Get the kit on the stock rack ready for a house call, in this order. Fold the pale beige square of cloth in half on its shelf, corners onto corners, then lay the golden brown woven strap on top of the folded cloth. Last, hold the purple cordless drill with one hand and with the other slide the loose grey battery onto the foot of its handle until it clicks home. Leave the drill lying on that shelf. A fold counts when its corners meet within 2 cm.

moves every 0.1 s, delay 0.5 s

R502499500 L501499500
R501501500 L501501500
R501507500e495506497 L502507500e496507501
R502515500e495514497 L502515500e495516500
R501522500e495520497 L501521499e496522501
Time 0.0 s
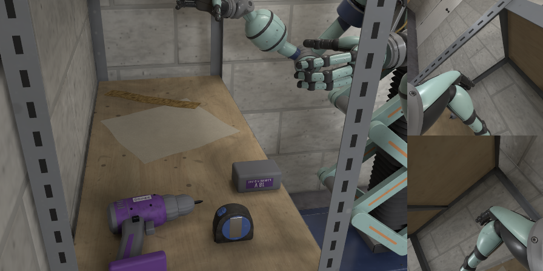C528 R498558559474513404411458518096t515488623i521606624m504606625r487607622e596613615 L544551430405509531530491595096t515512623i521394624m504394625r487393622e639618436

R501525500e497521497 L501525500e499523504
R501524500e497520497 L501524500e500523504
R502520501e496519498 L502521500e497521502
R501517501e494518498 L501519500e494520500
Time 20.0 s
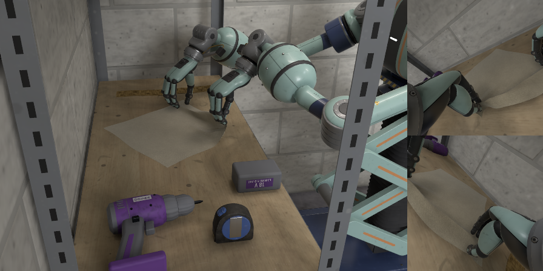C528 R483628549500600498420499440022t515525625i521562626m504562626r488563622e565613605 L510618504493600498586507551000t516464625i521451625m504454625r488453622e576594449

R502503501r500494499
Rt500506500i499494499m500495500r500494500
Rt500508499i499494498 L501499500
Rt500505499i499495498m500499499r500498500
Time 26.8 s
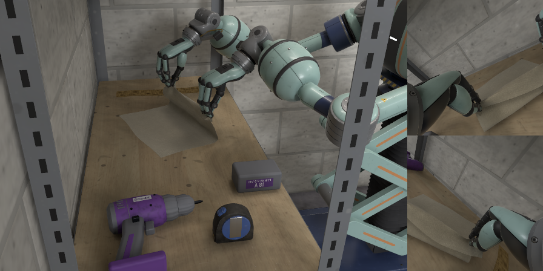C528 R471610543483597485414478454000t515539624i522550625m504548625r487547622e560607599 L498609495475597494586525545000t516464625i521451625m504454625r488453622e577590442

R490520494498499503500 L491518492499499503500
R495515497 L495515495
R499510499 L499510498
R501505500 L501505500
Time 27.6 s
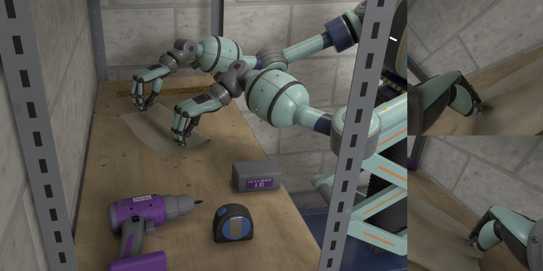C528 R455625533475594477419466453000t515539624i522550625m504548625r487547622e560607589 L484624485466594490581534548000t516464625i521451625m504454625r488453622e579596442

L501500500
R503498502 L502499500
R506496504 L505497501
R509496506 L506497501e499498501
R510498507 L506499501
R507501505 L505500500
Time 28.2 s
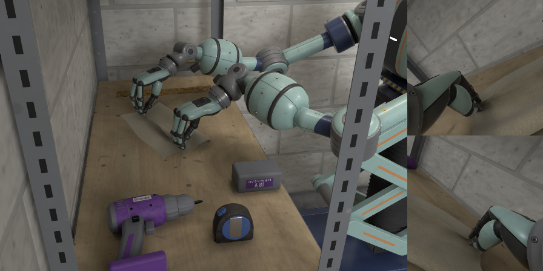C528 R454626533474594477419466453000t515539624i522550625m504548625r487547622e560607588 L483625485466594490581534548000t516464625i521451625m504454625r488453622e579597442

R504501503 L504501500
R502500502 L502501499
hold
hold
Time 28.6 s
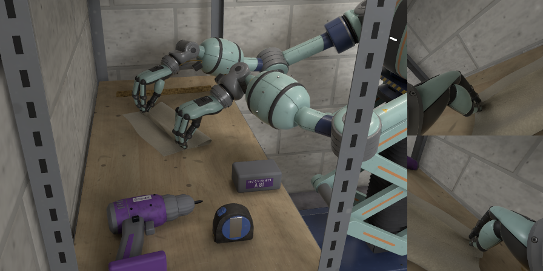C528 R457625535474594477419466453000t515539624i522550626m504548626r487547622e561610591 L485624485466594490581534548000t516464625i521451625m504454625r488453622e579596441

Li499508497
Rt500505498i499498499m500502499r500505501 Lt500493498i499502499m500497500r499495500
Rt500495500i500509501m500512500r499514501 Lt499503499i500491501m500487501r500490500
Rt500488500i499515500m500514499r500517500 Lt499510499i500484500m500478502r499478502
R502499500t500486501i500515501m500513500 Lt500511500i500482500m500483501r500484500
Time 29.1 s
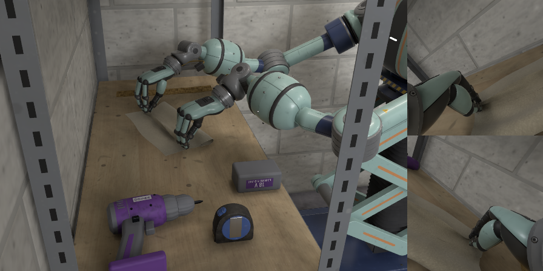C528 R458626535474594476419466453000t515539624i522550626m504548626r487547622e561610592 L486625486466594490581534548000t516463625i521450626m504454625r488453622e580596441

Ri500510499m500510500r501509499 Lm500491499
Li500494499
Rr500503500 Li500499500m500499499
Rt499497500i500501500 Lt499503500
hold
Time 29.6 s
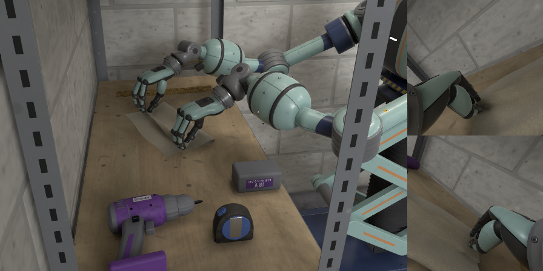C528 R458626535474594477419466453017t515530624i521563626m504562625r487563622e561610592 L486625485467594490581534548018t515470624i521438626m504435627r487435623e580597441

R502499500t499496500i500501500r500501500 Lt499504500i500499500m500499500r500499500
R503495500 L502496501
R503491501t500495500i500502500m500502500r500503500 L503491501t500505501i500498500m500498501r500498500
R504486502i500503500 L503485502i500498500m500498500r500497500
R505481503t501500500i500501500m500501500r500501500 L504481502t501500500i500499500m500499500r500499500
R506478503t500502500 L506479503t500498500
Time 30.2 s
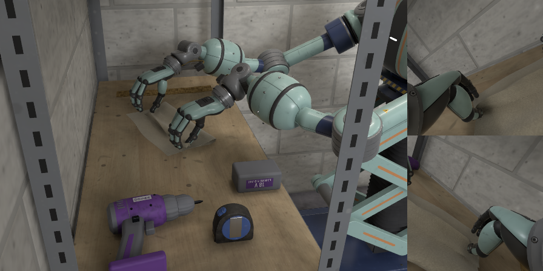C528 R458626535474594477419466453026t515527624i521567625m504568625r487568622e561610592 L486625485466594490581534548026t515473624i521433626m504433625r487433622e580596441

R506476503t500502500m500499500r500498500 L506477503t500496500i500502500m500502500r500502500
R506478503i500501500m501500500r500498500 L506478503t500495499i500503499m500501499
R506480503t500504500i500498500m500499500 L506480503t500498500i500502500m500501500
R505487502t500501500i500499500 L504488502m500501500e497494503
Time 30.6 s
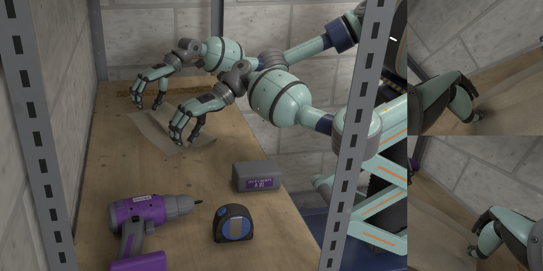C528 R459622536474594477419466452032t515522624i521570625m504569625r487570622e561609593 L486621486466594490581534548032t515478625i521431626m504431625r487430622e579595440

Ri499500500
Rt500504499i500498500m500498500
Rt500499500i500501500m501500500
Rt500504500i500498500m500499500r500498500 Lt500498500i500501500m500501500r500502500
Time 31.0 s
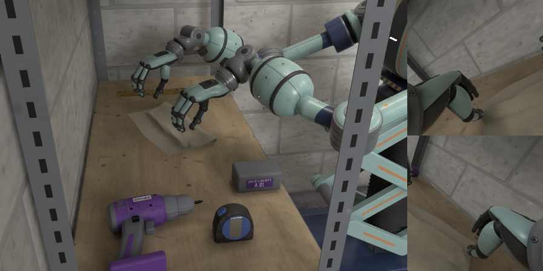C528 R460613537474594477419466453030t515524624i521570625m504569625r487569622e560607594 L489612487466594490581534548026t515473624i521433625m504432625r487432622e578591440

R505501501500502499500t500500501m500499500 L503502503501500499500t500495499i500503499
R508504502500505498500t500501500i500499500m500499500r500496500 L505504507502501498500t500498500i500502500
R511507504501507497500t501506499i500496500m500497500r500496500 L507507511502501497500t500497500i500504500m500504500r500504500
R514508504501508496500t500502500i500498500r500498500 L509508513502501497500t500498500i500501500m500501500r500505500
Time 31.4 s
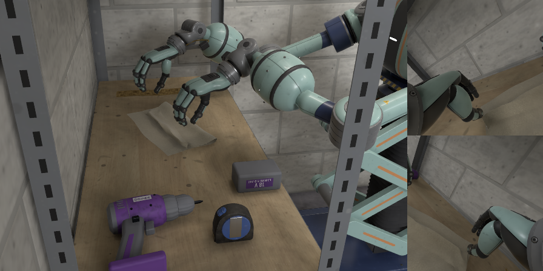C528 R461611537474594477419466452025t515527624i521568625m504567625r487568622e560607595 L489610487466594490581534548026t515474625i521433626m504433625r487432622e578590440

R515510504501508495500t500503500i500496500m500496500r500496500 L509509514503501497500t500499500i500501500r500501500
R515510504501508495500t499502501i500496500m500496500r500495500 L509510514503501496500t500497500i500503500m500503500r500503500
R513511503501507495500i500496500m500496500r500495500 L508512512503500496500t500496500i500504500m500505500r500505500
R510513502501506496500t500504500i500496500m500495500r500496500 L506513510503500497500t500496500i500505500
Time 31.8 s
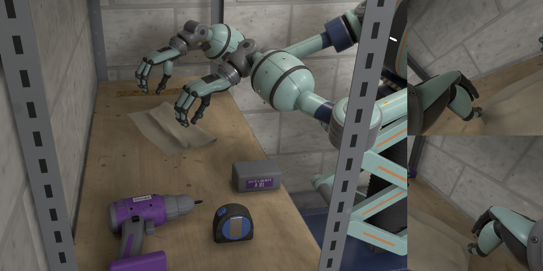C528 R464613538476595479415469457022t515529624i521566625m504566625r487564622e561609595 L490612490469595492582531548021t515471624i521435625m504434625r487434622e578591441

R506514501500504497500t500504500i500496500m500496500r500498500 L504513506502501498500t500496500i500504500m500505500
R502513500500502498500t501505499i500498500m500499500 L501514502t500498500i500501500m500501500
R498512498t500501500m500499500 L497512498t500493498i500504499m500502499
R494510495t500501500 L494509496500500500500t499500500i500501500m501500500
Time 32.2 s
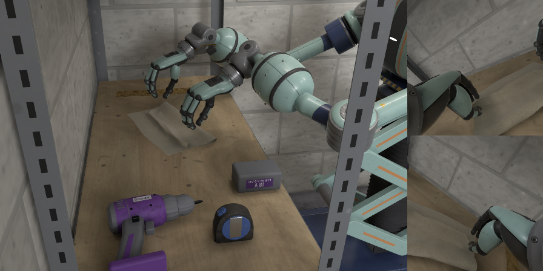C528 R469618540480596482409475467014t515532625i521561625m504561625r487559622e563613596 L494617496474597497584524548014t515468624i521439625m504438625r487439622e577594444

R490505493500500501500t500504498i500497499m500498499 L490505493t500497499i500502499m500501500e498498504
R488501492t500501500i500499500m500500501 L487502492499500501500t500502501i500499501m500500501e497496504
R486499491499500502500t500504499i500498500m500499500 L485499490499500502500t501500500i500501500
R485499490499500503500t501506498i500497499m500498499 L485499490499500503500t501496499i500503500m500501500
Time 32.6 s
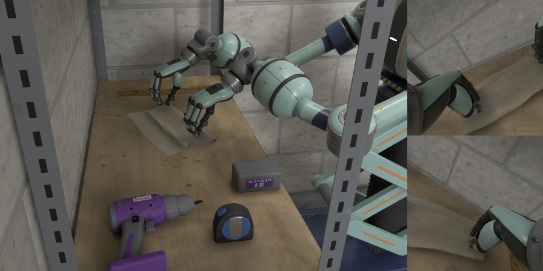C528 R470624539483597483407479471006t515537624i521558625m504558625r487557622e565616595 L494623497476597499585522548006t515463624i521442625m504441625r487442622e578597445

R485498490499500505500t500498501i500500501m500499500 L485498490498500504500t500501500i500500499
R486498490499500506500m500501500 L485498491497500505500i500499500
R486499491498500506500i500502501m500501501 L485499491497500506500
R486498491498500507500 L486499491496500507500
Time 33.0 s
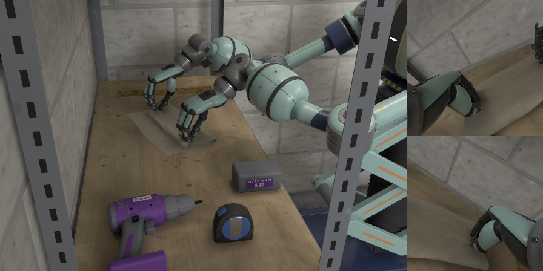C528 R464626536482597483407477471003t515539624i521557625m504557626r487557622e563613591 L488625494475597498585523548005t515463624i521443625m504442625r487442622e578596445

R488495492498500508500 L488496491496500507500
R492491493497500507500 L490491494497500506500
R495486496497500507500 L494486496497500506500
R497483498498500506500 L497483498497500506500
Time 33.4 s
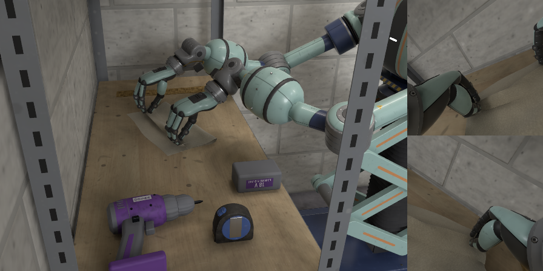C528 R457625532475595481409470472004t515538624i521557626m504557625r487557622e561610586 L481624489469595494583530547005t515463624i521444625m504443625r487442622e577595446

R500483500499500505500 L500483499498500504500e497493503
R502484500499500504500 L501485500498500503500
R502491501 L502490500
R502497501
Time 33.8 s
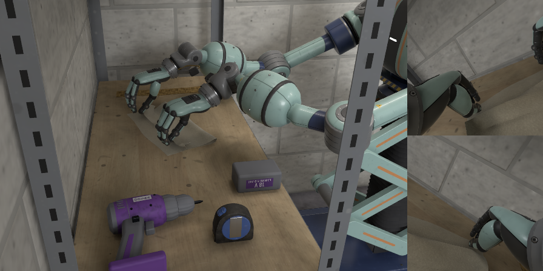C528 R451622529465591478413460473005t515537624i521557626m504557626r487557622e560609584 L475621486460591490580540545005t515463624i521443625m504443625r487442622e577595446

hold
hold
R504499503500499500500t500499500i500501500m500501500r500501500 L503499502t500502500i500498500m500499500r500498500
R507498505501498500500 L506499504t500503500i500497500m500498500
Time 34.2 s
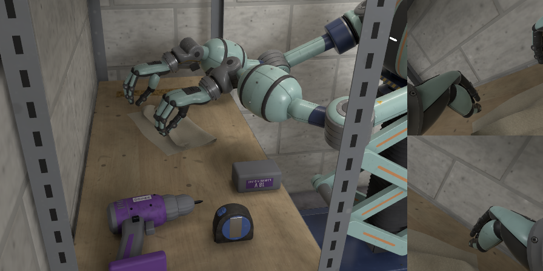C528 R451616528460589477415455473005t515537624i521557626m504557626r487557622e560609584 L475615486456589487578545543005t515463624i521443625m504443625r487442622e576592445

R509499508501498501500t500495500i500504500m500504500r500504500 L508499507500499499500t500505500i500494500m500495500r500495500
R511499510501497501500t500499500i500501500m500501500r500501500 L510499507500499498500t500502500i500498500m500498500r500498500
R511499512501497500500t500496500i500503500m500504500r500504500 L510499508500500498500t500504500i500496500m500496500r500496500
R512498511502496500500t500499500i500501500m500501500r500501500 L511500508500500498500i500498500
R512499511502496501500t500496500i500504500m500504500r500504500 L511500509500500498500t500505500i500495500m500494500r500495500
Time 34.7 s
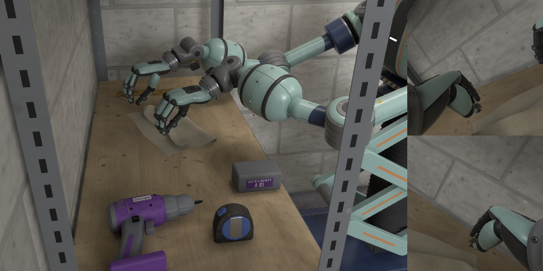C528 R451616529460589477415455472006t515537624i521558626m504557625r487558622e561610586 L475615486456589487578545544007t515464624i521443625m504442625r487441622e577592445

R512499511501496501500t500499500i500501500m500501500r500501500 L511500509t500502500i500498500m500498500r500498500
R511501511501497500500t500496500i500504500m500504500r500504500 L510500508500499498500t500504500i500496500m500496500r500496500
R509501509501497500500t500499500i500501500m500501500r500501500 L508502507t500502500i500498500m500498500r500498500
R507505506501498501500t500496500i500504500m500504500r500504500 L506505505t500505500i500495500m500495500r500495500
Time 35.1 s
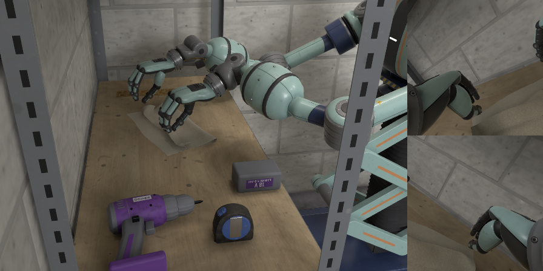C528 R456616533461589477417455468012t515533624i521560626m504560625r487561622e563613592 L479615489458590487579543544015t515468624i521438625m504438625r487437622e576593446

R505509504501498501500t500494500i500506500m500506500r500506500 L505509503t500508500i500493500m500493500r500493500
R503512502t500490500i500509500m500509500r500509500 L503512501t500508500i500492500m500493500r500493500
R501512501t500491500i500509500m500509500r500509500 L501512500500500499500i500495500e500504505
R501511500 L501511500e499502505
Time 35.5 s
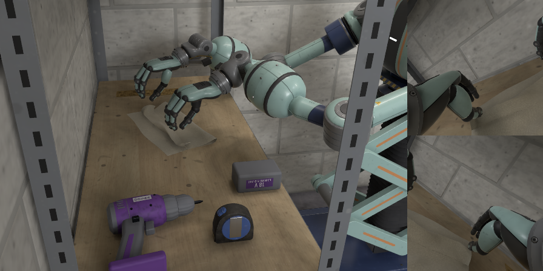C528 R460617538461589477419455463018t515530624i521564626m504564625r487564622e565615598 L483616493461591487579541545023t515472624i521434625m504434625r487433622e576594447

R501508499 L501508500
hold
R501500500 L501500500
L501499500
